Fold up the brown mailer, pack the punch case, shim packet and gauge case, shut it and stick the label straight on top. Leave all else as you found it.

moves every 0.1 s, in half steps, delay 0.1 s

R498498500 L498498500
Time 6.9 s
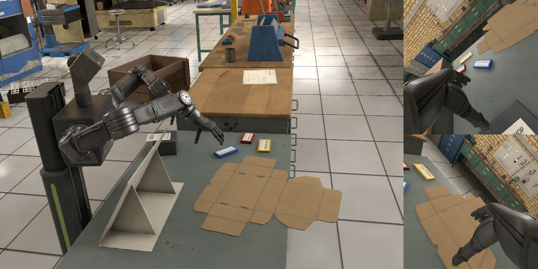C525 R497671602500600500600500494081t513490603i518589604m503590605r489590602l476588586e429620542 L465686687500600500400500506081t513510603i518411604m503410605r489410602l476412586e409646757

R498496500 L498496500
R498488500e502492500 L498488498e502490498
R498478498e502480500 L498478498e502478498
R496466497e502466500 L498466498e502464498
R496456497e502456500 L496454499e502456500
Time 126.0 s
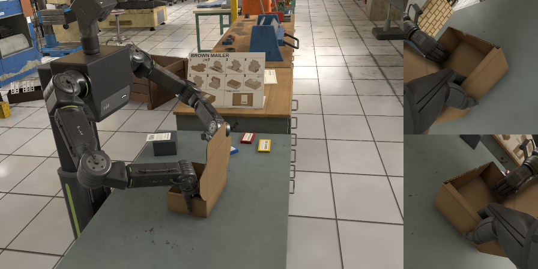C525 R477714552495598482526519595004t512531605i517549605m503547604r490549602l477552592e409645514 L499714606509598517545481587008t511470606i519449606m503450607r490452603l477447592e476647682

Lt499478491r500503497
Lt498482492r500501498
hold
hold
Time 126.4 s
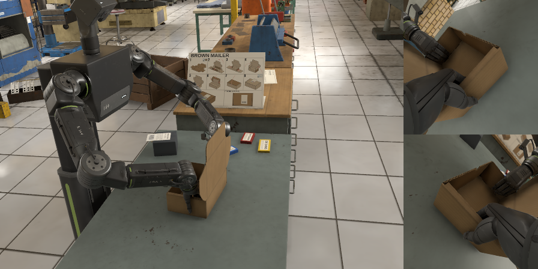C525 R477714552495598482526519595004t512531605i517549605m503547604r490549602l477552592e409645514 L499714607509598517544481588007t511468605i519448606m503449607r490451602l477448592e476647682

Lt498493497r500501500
Lt499491495
Lt500487494r500502500
Lt501483492
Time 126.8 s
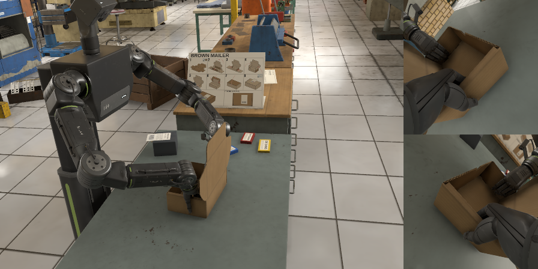C525 R477714552495598482526519595004t512531605i517549605m503547604r490549602l477552592e409645514 L499714607509598517544481588007t510470604i519449605m503450606r490452602l477448592e476647682

Lt502479491
Lt502476490
hold
hold
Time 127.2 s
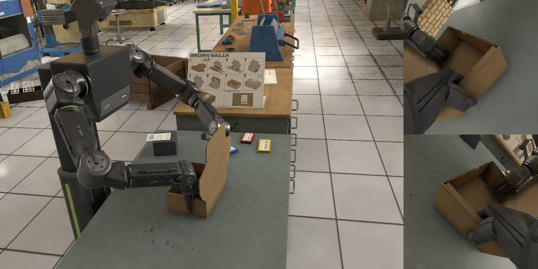C525 R477714552495598482526519595004t512531605i517549605m503547604r490549602l477552592e409645514 L499714607509598517544481588005t511467604i519449605m503451606r490452602l477448592e476647682

R498500502496502487500t501505499i500499500m500502502r500497500l500497500 L494500501494496487500t502500500i499501500m501503499l500502500e497496516
R498500502493504472500t502510497i500496499m500501501r500495500l500493500 L492500501486492475500t502494498i499504499m501504498r500502499l500507500
R493500503492504462500t502516494i500493497m500499500 L489498502479494468500t503488496i499507498m501506498
R491498503493502456500t502519493i500491497m500496498r500497499 L489496504476498463500t502484494i499508497
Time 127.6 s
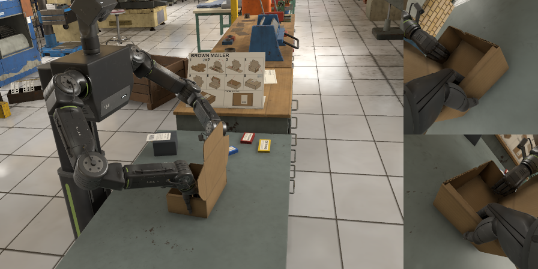C525 R478714552504598479529518594006t512531605i518549606m503549605r489547603l477548592e406645513 L498714607517598513540481590007t512469604i518449605m503450606r489452602l476452592e475647685

R491498503493500456500r500495498 L493498503476502461500
R496498501491498456500 L496498501477502459500t502484494i499506498
R496498501489498456500r501495498 L496498501479502460500m500505497
R496500501489496456500i499493497 L493498503479502460500
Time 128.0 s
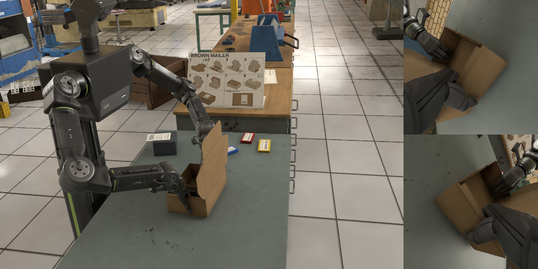C525 R477714552530592475533515593005t512531605i518548605m503548604r489547603l477545592e397647510 L498714607539592499537485592005t511469604i518451605m504451606r489452602l477455592e470648694

R493500503489496456500 L493500503480504462500
R495502503491496460500 L494502501482504464500
R496508501493498472500 L496508501488502476500
R498516502 L496516501
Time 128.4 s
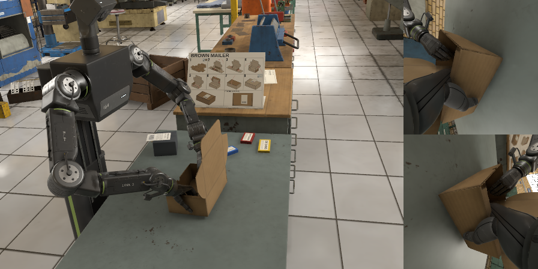C525 R477714552553579471535511593005t512531605i518548605m503548604r489546603l477545592e386650510 L498714607560579487535488593005t512469604i517451605m503452605r489453602l477455592e462651700

R500522502 L498522500
R500526500 L498526502
R498526500 L498526502498502498500t500483494i500504499m500503499
R496526499m500499500 L495526503t502483494i500505498m500504499r500501500
